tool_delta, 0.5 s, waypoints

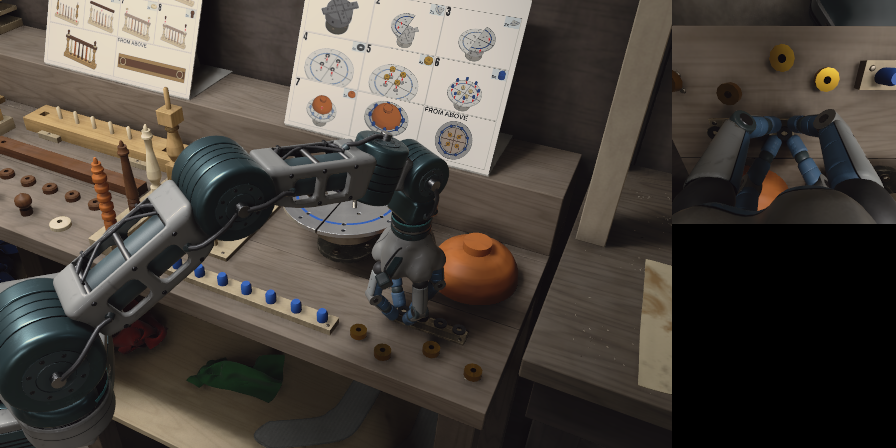R 112 763 796, 0 100 0, -31 0 95, 18, tips 0 -18 158, 19 0 157, 0 19 158, -19 0 158. Base. Camera 786, 0 60 80, 100 0 0

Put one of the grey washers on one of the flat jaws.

R498505470500500500482t500508497i489500496m500488494r510500495 B500500500
